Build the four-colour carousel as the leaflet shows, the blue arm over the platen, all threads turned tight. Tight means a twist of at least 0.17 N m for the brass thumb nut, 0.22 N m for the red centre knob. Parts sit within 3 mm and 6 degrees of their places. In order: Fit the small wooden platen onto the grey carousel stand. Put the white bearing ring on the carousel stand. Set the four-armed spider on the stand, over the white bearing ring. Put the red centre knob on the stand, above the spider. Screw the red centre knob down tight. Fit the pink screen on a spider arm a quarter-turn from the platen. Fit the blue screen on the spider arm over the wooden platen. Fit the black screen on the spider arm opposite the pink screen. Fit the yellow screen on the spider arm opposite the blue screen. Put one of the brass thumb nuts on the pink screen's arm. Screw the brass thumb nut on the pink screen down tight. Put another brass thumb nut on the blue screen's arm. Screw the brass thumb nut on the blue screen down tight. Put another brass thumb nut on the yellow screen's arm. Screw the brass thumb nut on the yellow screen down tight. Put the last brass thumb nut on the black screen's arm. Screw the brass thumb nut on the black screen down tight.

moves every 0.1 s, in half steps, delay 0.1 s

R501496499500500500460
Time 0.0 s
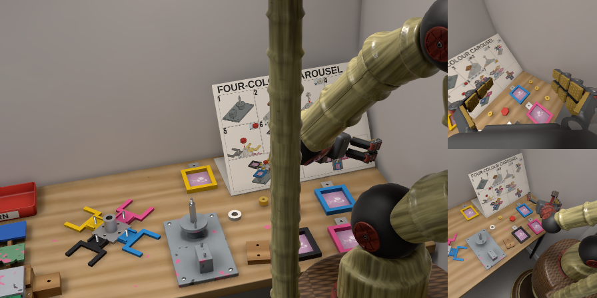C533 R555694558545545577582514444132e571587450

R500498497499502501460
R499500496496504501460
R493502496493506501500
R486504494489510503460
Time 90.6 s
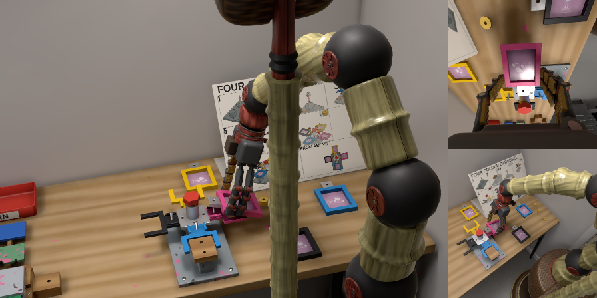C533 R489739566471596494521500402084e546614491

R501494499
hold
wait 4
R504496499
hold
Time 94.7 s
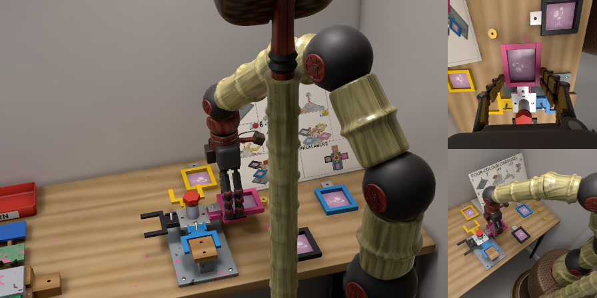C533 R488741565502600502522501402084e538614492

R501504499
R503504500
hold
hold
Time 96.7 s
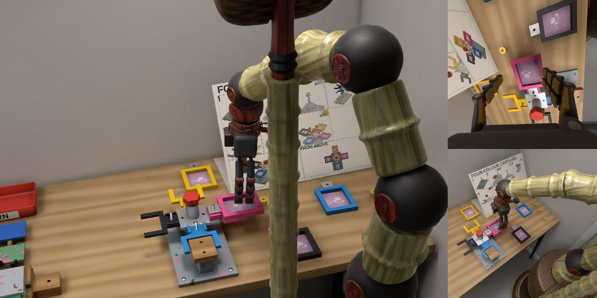C533 R499731570493598516495516401096e549610480

R587506538519556521500
R591514536509558517500
R594522539500560514500
R596528539497560511500
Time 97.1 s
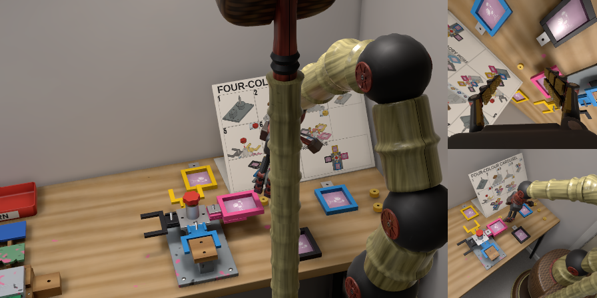C533 R518732578487593534452525416102e555611472

R595532537494560511500
R595536535493558513500
R594540536493558516500
R589544535496556518500
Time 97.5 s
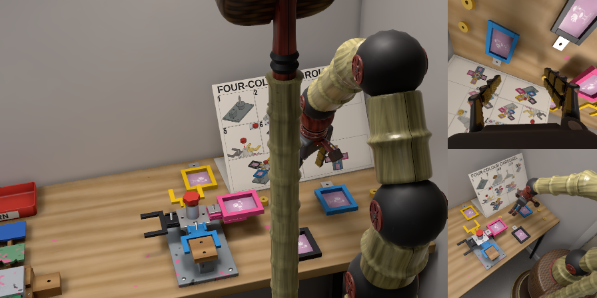C533 R538739587493594535418514444102e556612480

R578544529500546517500
R561544521503536514500
R538536512503522508500
R517526506503510503500
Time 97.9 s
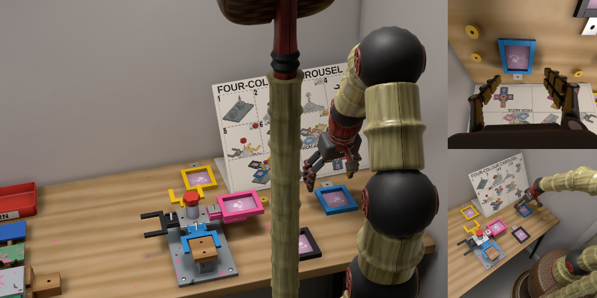C533 R554749594492593535403501476102e558615490

R506514500
R501502499500502500500
hold
hold
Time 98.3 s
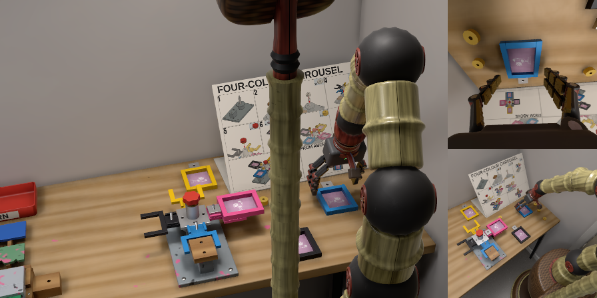C533 R556753595493593537402500481102e559617493

hold
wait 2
R499498499
hold
hold
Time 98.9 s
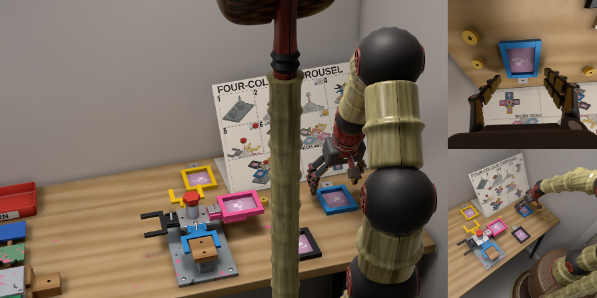C533 R556753595493593537402500481102e559617493

hold
R503502497
R503508497500498500500
R501516499
R501520499
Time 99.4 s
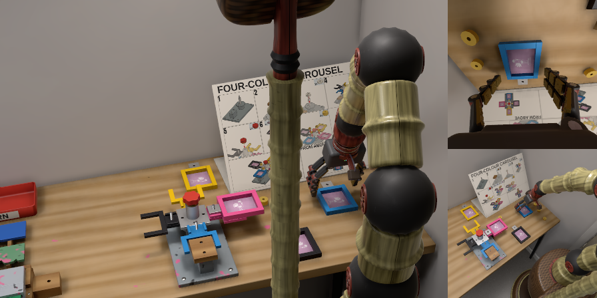C533 R556754595493593536402500481102e559617494

R500518497
R501510499
R501502499
hold
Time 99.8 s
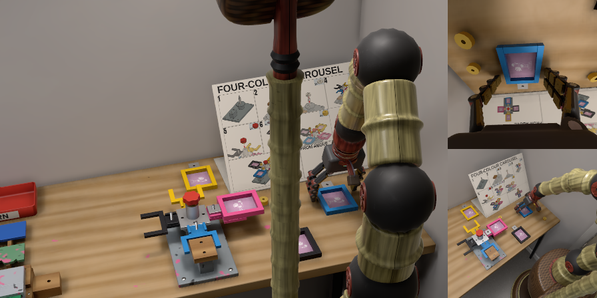C533 R556758595493593536402500480102e559619496

hold
R501498499500500500473
hold
hold
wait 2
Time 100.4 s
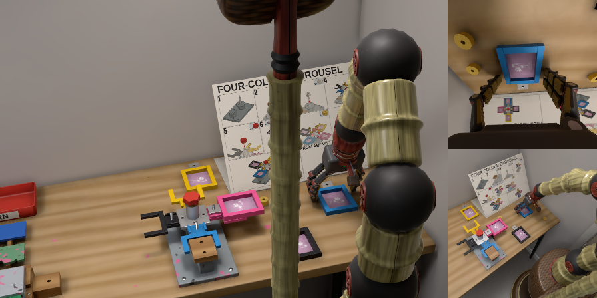C533 R556758595493593536402500480097e559619496

hold
hold
hold
hold
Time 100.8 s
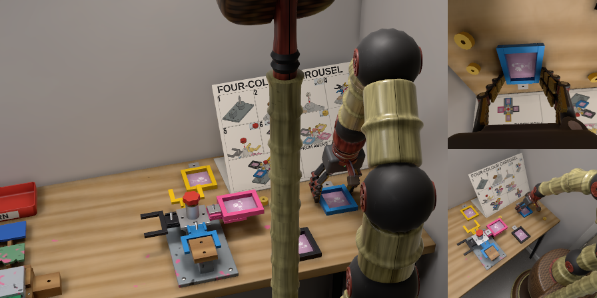C533 R556758595493593536402500480084e559619496

hold
R499488496
R494478492
R480464483
R464456473
R446448461500498500500
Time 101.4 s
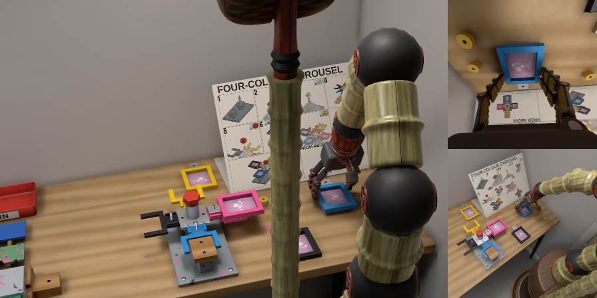C533 R554754593493593536402500481084e558617493

R433446451
R426446447
R423448447
R423450447
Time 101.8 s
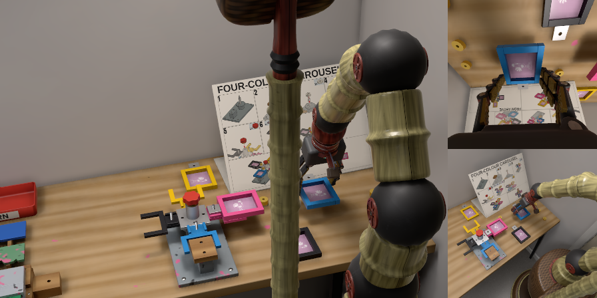C533 R540743584493593537402501480084e556612478

R422452445
R420454444
R420454444
R420456444499498501500
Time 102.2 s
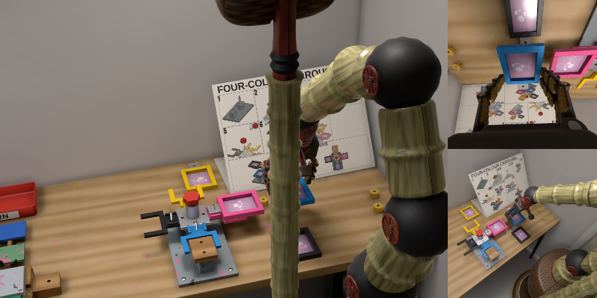C533 R523733572493593537402501480084e558610465

R419458443
R418464441
R416466443
R415470441
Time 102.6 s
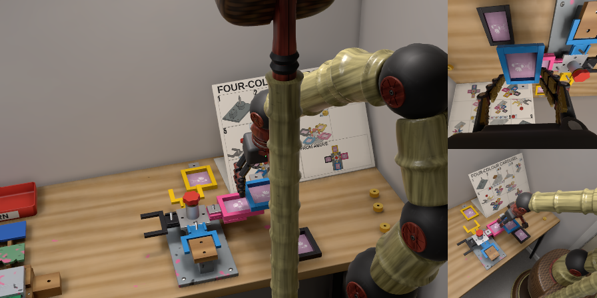C533 R505725560494593537402502480084e562609459

R413474440
R415486438499496501500
R416498440
R423514447
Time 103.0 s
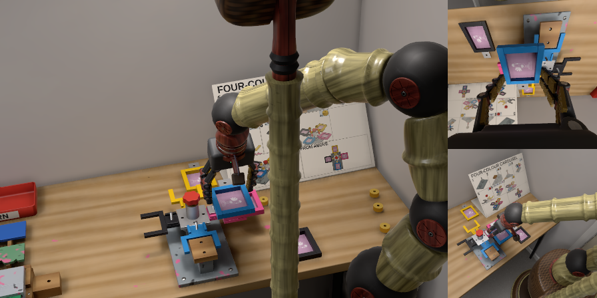C533 R487720547494592538402502479084e563609461

R437532455
R457546469
R476552479
R491542489
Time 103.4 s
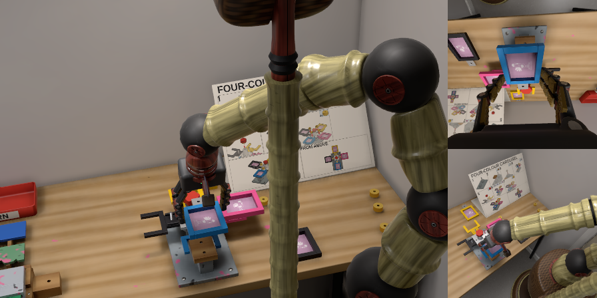C533 R473726538493593537402502478084e556610466

R500526494
R501510496
hold
hold
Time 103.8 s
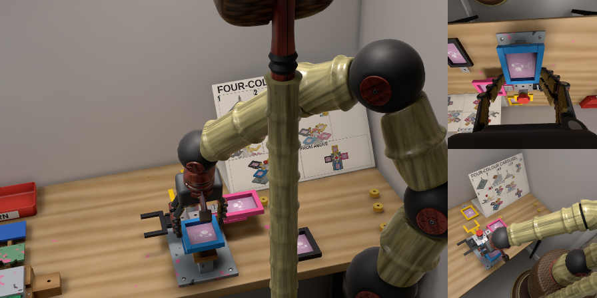C533 R471733536493593537402501478084e552611468

hold
R503500500
R503504500500500503500
R503506500
R504508499
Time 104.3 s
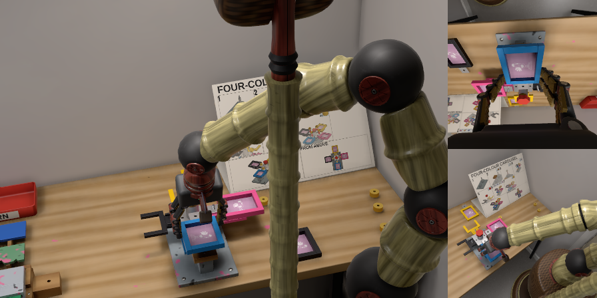C533 R471734537492593537402500478084e552611468

R503508497
R501508499
R501506499
R501506499
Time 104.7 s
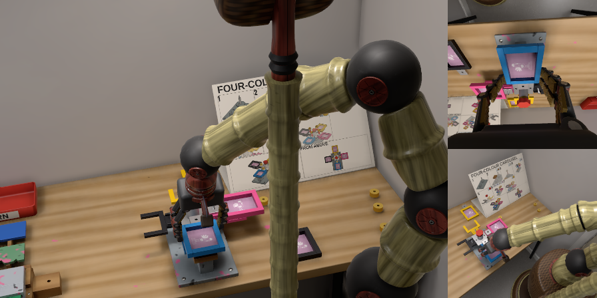C533 R471737537492593537402500478084e551611469

R503508497
R503508497
R503508497
R501508499
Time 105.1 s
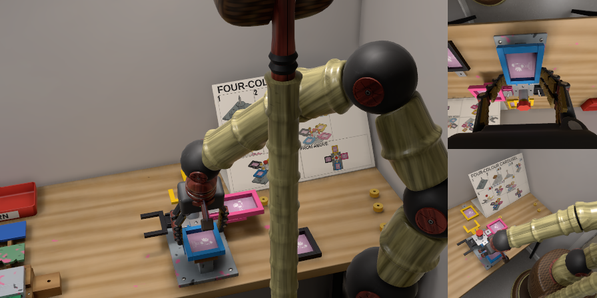C533 R471739537492593537402500478084e550612469

R501508499
R501506499
R501504499
hold
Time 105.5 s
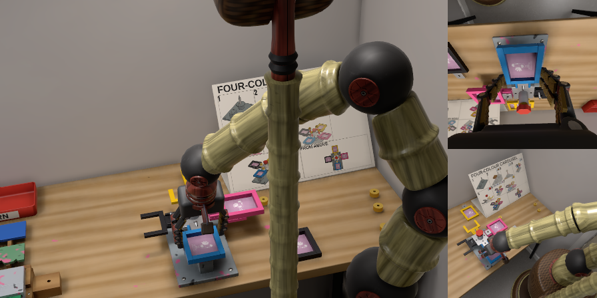C533 R471741537492593537402500478084e549612470

hold
R504502499500500500510
R504500499
hold
hold
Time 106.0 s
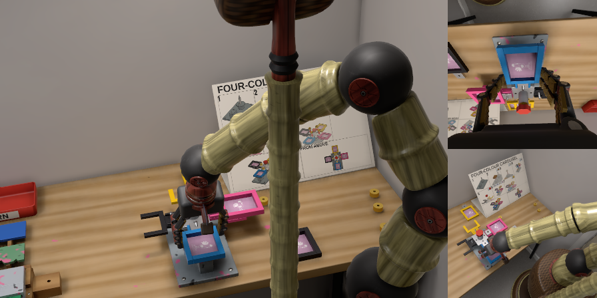C533 R471741537492593537402500478084e549613470

hold
hold
hold
hold
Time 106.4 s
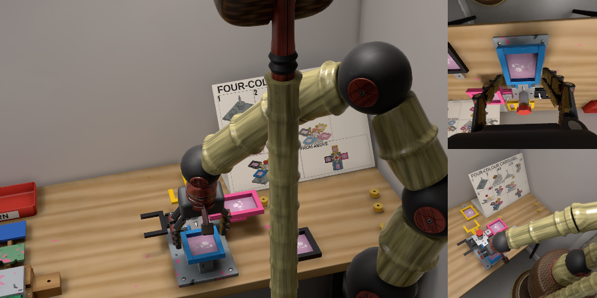C533 R471742537492593537402500478094e549613470

hold
R501486499
R504476499
R516462501496500501500
R533456507492500503508
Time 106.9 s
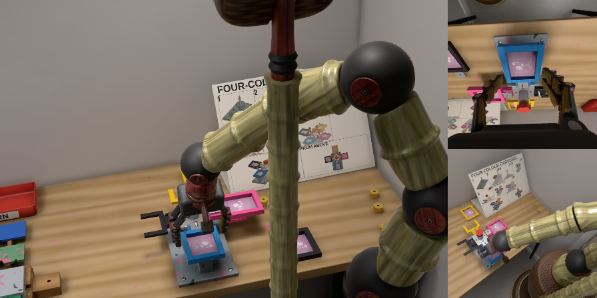C533 R472739537492593537402500478094e550612469

R557464517487498510500
R577480522485496516500
R592498526492498514500
R598512529499498510500
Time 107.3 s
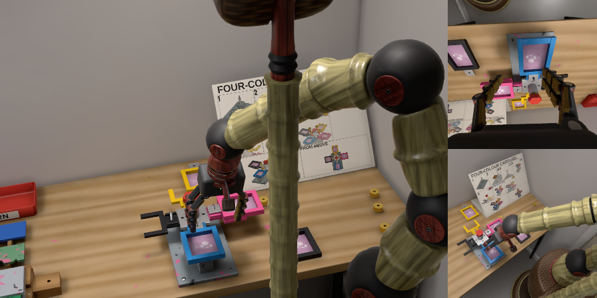C533 R483733540484595528403491477095e560610463

R601526529500498500500
R598534529501500490500
R592538526493502482500
R585538522483502478500
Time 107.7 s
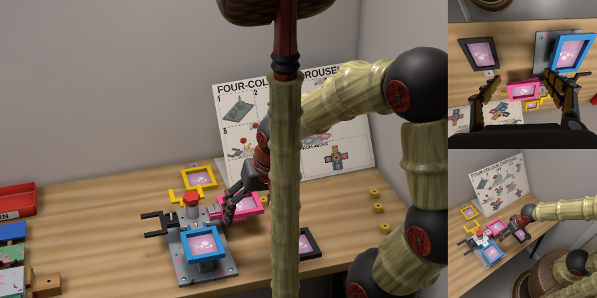C533 R504738547481595526404488476102e562610458

R575538521474500478500
R565538516472500480500
R554538514474500486500
R547538510480500489500
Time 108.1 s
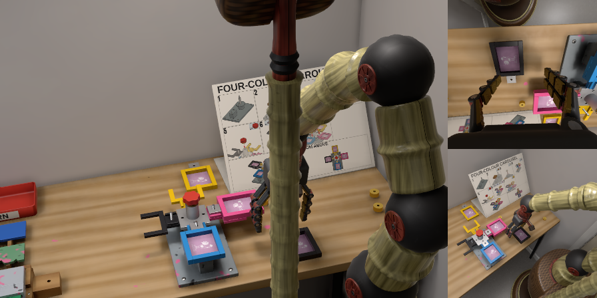C533 R520746552495599509403497477102e555610472

R531532505489500492500
R514522500
R506510497
hold
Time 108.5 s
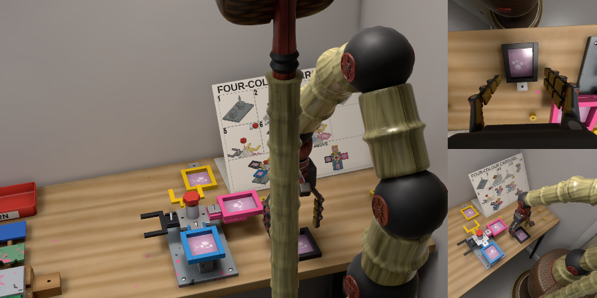C533 R526754554500600499403499478102e552612482

hold
hold
hold
R503502500
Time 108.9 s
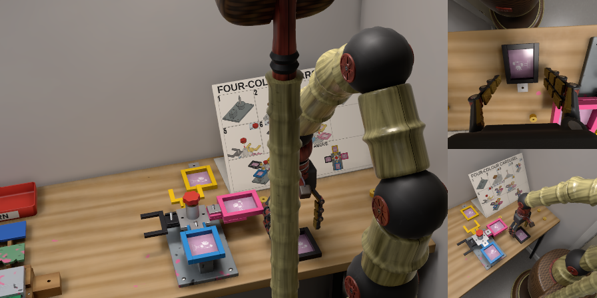C533 R526754553500600500403500478102e551612483

R503508500499500501500
R501516499
R501520499500498500500
R501516499
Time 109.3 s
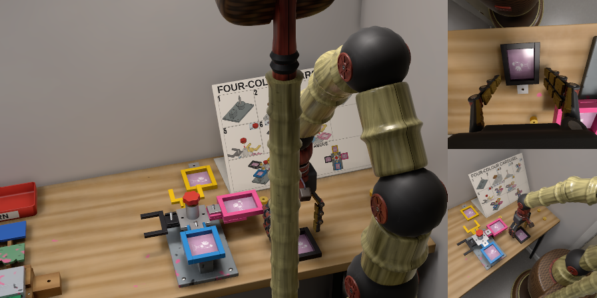C533 R526757554500600499403499478102e551613485

R501510499
R503504497
hold
hold
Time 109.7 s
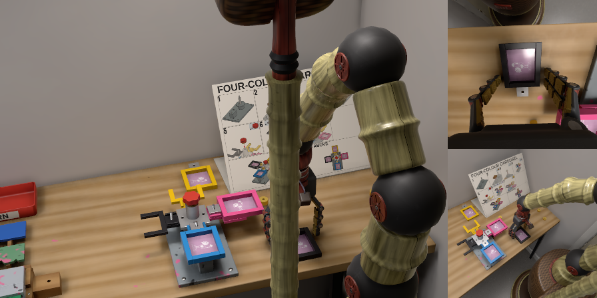C533 R526760554500600499403500477102e550614487

R501496499500500500473
hold
hold
hold
hold
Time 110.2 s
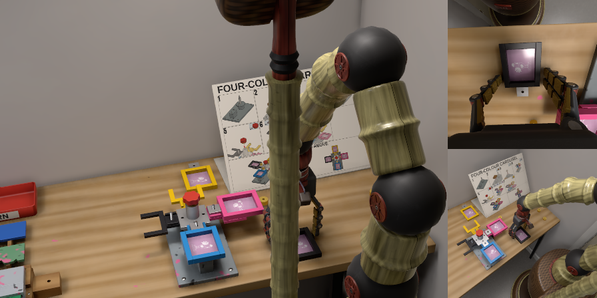C533 R526760554500600499403500477097e550614487

hold
hold
hold
hold
